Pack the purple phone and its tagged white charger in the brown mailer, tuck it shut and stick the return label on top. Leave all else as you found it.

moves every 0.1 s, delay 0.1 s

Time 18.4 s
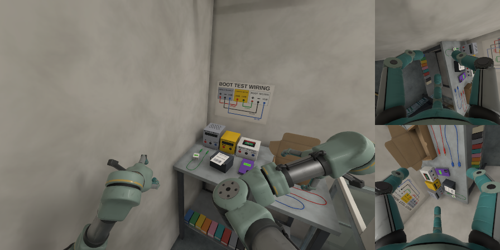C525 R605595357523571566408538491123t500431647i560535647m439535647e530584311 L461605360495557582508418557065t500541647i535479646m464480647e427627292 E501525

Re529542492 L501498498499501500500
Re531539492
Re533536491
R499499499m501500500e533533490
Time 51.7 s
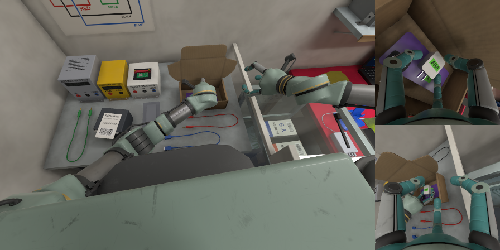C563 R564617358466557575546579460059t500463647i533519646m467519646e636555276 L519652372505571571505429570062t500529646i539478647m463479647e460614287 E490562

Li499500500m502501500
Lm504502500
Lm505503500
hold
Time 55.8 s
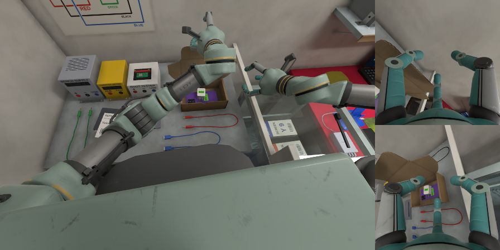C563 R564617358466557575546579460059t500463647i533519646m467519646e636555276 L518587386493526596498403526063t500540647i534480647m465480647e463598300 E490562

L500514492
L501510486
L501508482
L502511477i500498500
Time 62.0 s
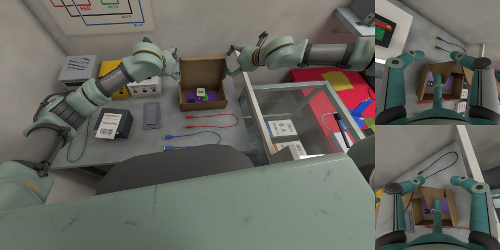C563 R550619384470570565551569449061t500463647i533519646m465519647e619551305 L485618379519571568543432559061t500538647i533481647m464481647e416591301 E490562

hold
Rm498498500 Lm499501500
Rm499498500 Lm500501500
R498498498m500498499 L500498498m501501500
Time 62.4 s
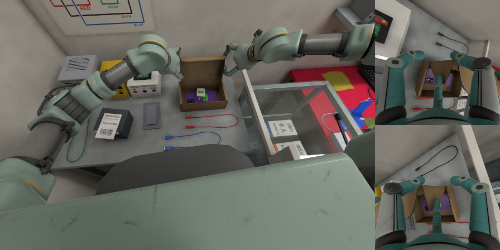C563 R548619383473575560554563444061t500462647i533519646m464518647e616547308 L487618378518575563545437563062t500538647i533481647m464481647e419589303 E490562

Rt500499500
R497497500501496497500m501499499 L501497501500503503500m501501500
R496495502503491492500 L502496503501508507500
R494495502504486489500m501499500 L504496503502512510500m501502500
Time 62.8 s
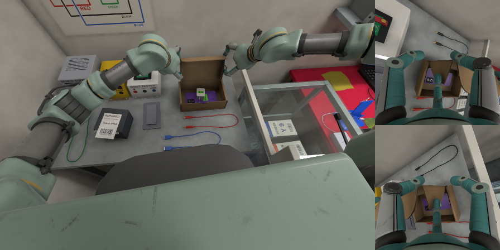C563 R548619383473576560554563445061t500462647i533519646m465518646e615547308 L487618378518576563545437563061t500538647i533481647m465481647e419588303 E490562

R494496499505485487500 L505496501503514512500
R495498492505487490500m501499500 L505498496503513510500
R497502485505491493500 L505500490503510508500m500502500
R499505479504494496500 L504503484503507505500
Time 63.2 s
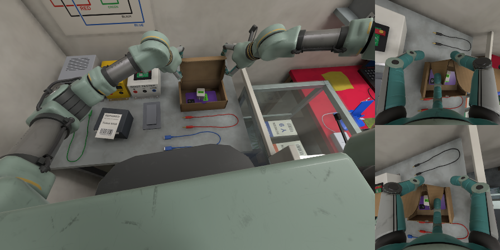C563 R546618384473576559569558456060t500461647i533519646m467519646e614545309 L489618379517576563560441555060t500538647i533481647m467481647e420585305 E490562

R500508476505495498500t500501499 L503505481503505504500
R500510476507495498500 L503507480504504503500
R499512477510493497500 L503508480506505503500
R498514478514491496500t500502500m498499501 L503510480508506504500
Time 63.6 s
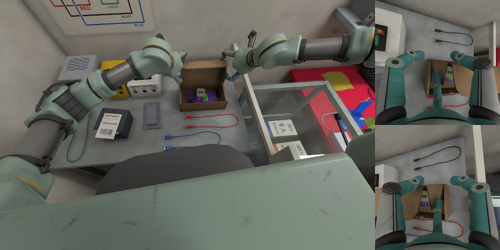C563 R546620378472574561573557464059t500461646i533519646m468518646e617548306 L490619375518575564566443548060t500538647i533481647m468481647e419587304 E490562

R497515478517489495500 L503511480511508505500
R496516479519488495500m497499501 L504512481513509506500
R496517480520489495500 L504513482516510507500e492523483
R496519482517490494500 L504514484516510507500
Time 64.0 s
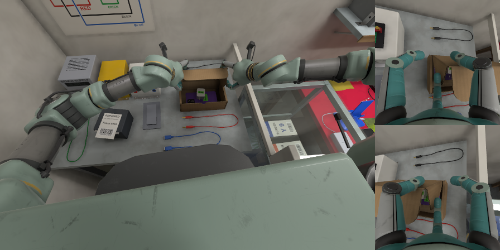C563 R546624372469566569579558480059t500462646i533519646m468518647e621555302 L491622370519569569572442538059t500538647i533481647m468481647e416591300 E490562

R496520485514491494500m497500500 L504515485516509507500m499502500
R497520489509493494500m497500500 L503516486514509508500
R498519492504495494500 L503516487511509509500
R499518494m497500500 L501515489507509510500
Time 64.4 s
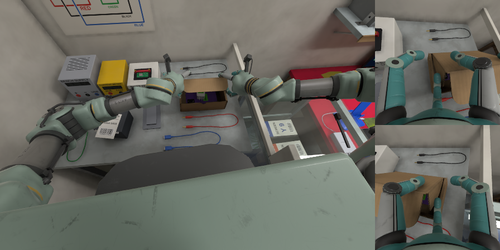C563 R545629368466556575583555497059t500463646i533519646m468519647e622563299 L493627366522559578580443521060t500538647i533481647m468481646e414598296 E490562

R500516496 L500513490503509511500
R500512497t500500501 L499508492501507510500
R500507498499500499500 L499504495m497501501
Rm497500501
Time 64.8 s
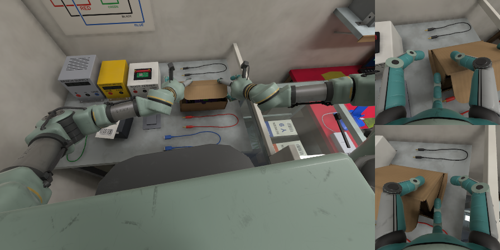C563 R545634367466557575585552499060t500462647i533519646m467519646e621566299 L493631363523557579587452510059t500538647i533481647m468481646e413598294 E490562

hold
hold
Rt500502499m495502501 Lm499501500
Rm494502501
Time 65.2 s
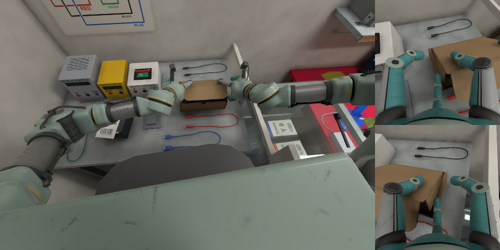C563 R545635367466558574586552499059t500461647i533519646m469517647e621566300 L493632363522557579589454508060t500538647i533481647m466482647e412598295 E490562

Rm494503501
Rt500503500 Lm500500499
Rm493504501 L500498500
hold
Rt500503499
Rm492504501
R499503499501500500500 Lm501500500
hold
Rm492505500
L498497497t500499500i498501500
L493491490500500501500t500496499i495503499m504502499
Rm491505501 L488483482500500502500
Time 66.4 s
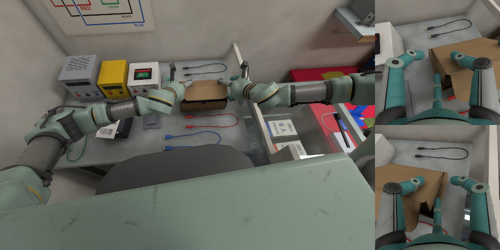C563 R545635367466558574586552499058t500462647i533519646m469518646e621565300 L493631363522557579589454508060t500538647i533481647m467481646e413598295 E490562

L486477475499500503500t500496499i496502499m504502499
L488475471t500500501i500500501m499500501
Rm490505501 L495478472499499502500t500501501i500500501m499500501
Rt500501499 L503483475499499502500t500498500i496502500m503502500
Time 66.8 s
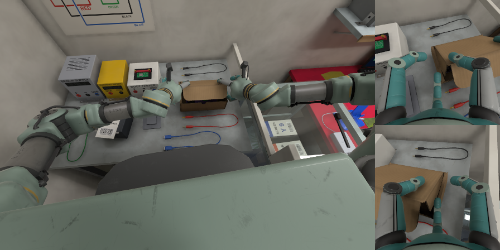C563 R545635367466558574586552499058t500462646i533519646m468518646e621565300 L490626357521558578589456508051t500534646i529484646m470483646e409597294 E490562

L511488479499498502500t500495500i496502500m504502500
Rt500501500m490506502 L515491481i496502500
L518493482499498501500t500496500i496502500m503502500
Rm489506502 L518494483499498501500t500495500i496502500m503502500
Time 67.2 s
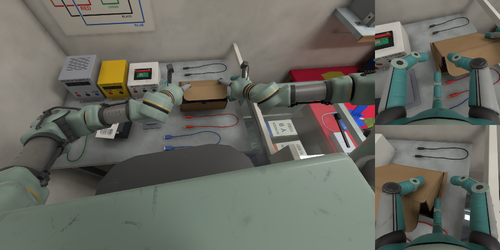C563 R545635367466558574586551499059t500462646i533519646m468518646e621565300 L491622350519559578590458510045t500530646i526485646m473484646e412598295 E490562

L519495484499498501500t500495500i496502500m503502500
L519495485499498501500t500495500i496502500m508504500
L520496487499498501500t500495500i496502500m503502500
L520497489499498501500t500495500i496502500m504502500
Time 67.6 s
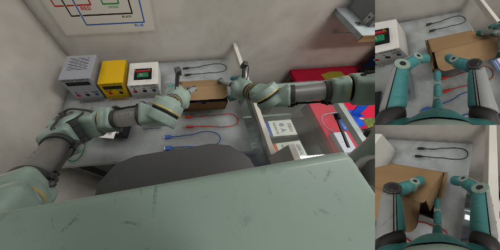C563 R545635367466558574586551499059t500462647i533519646m468518647e621565300 L497621345517560578590459512034t500525646i521488647m477487646e419601296 E490562

L520498492499498501500t500495500i496503500m504502500
Rm490506500 L521499494499498501500t500495500i496503500e529510500
L522500497498498501500t500496500i496503500m504502500
L523502499t500495500i496502500m504502500
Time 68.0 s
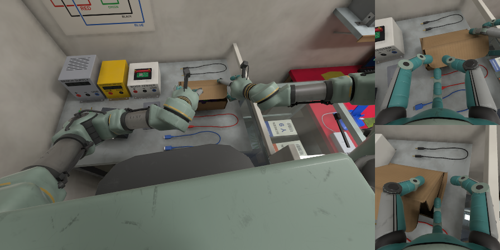C563 R545635367466558574586551499059t500462647i533519646m468518647e621565300 L503620343515561578591460514023t500518646i517491647m482489646e427604296 E490562

L523504502498498501500t500496500i496502500m504502500
Rm489507501 L523505504499498500500t500495500i495502500m504502500
L523505505499498500500t500496500i495502500m504502500
L523505506499498500500t500495500i495503500m504502500
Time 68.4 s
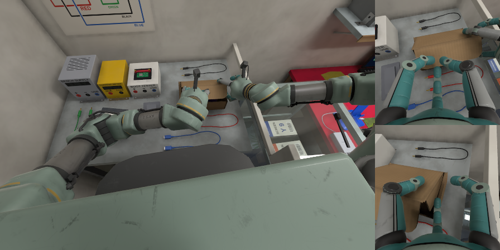C563 R545635367466558574586551499059t500462647i533519646m468518647e621565300 L510621343513563577591461517012t500513646i512493647m486492646e436606296 E490562

L521505506499498500500t500495500i495503500m504503500
L517503505499498500500t500495500i495503500m504503500
L511502502t500496500i496503500m504503500
Lm504503500
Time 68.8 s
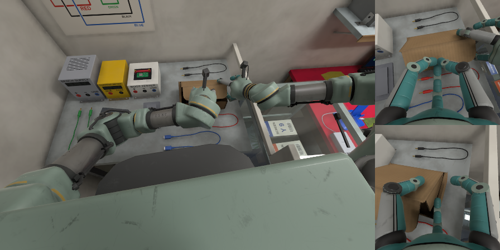C563 R545635367466558574586552499059t500462647i533519646m468519647e621565300 L517623345511564576590462519002t500507647i507495647m490494647e443605297 E490562

Lm505503500
L500499499t500496498i495504497m503502498
Lt500494497i492505495m505503496
Li493505496m505503497
L499501500t500494497i493505496m505503497
